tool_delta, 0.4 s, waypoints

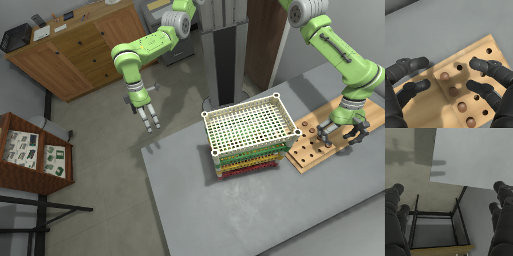R -306 575 397, -12 96 -27, 63 -13 -77, 126, tips 18 -74 147, 18 74 147, -18 74 147, -18 -74 147. L 430 697 285, -3 89 -46, -100 0 6, 53, tips 18 35 135, 18 -35 135, -18 -35 135, -18 35 135. Base. Camera 807, -16 86 49, 98 18 0

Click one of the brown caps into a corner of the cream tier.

R500500500i500500500m500500500 L478489549502501496501t500500500i500500500m500500500r500500500 B500500500
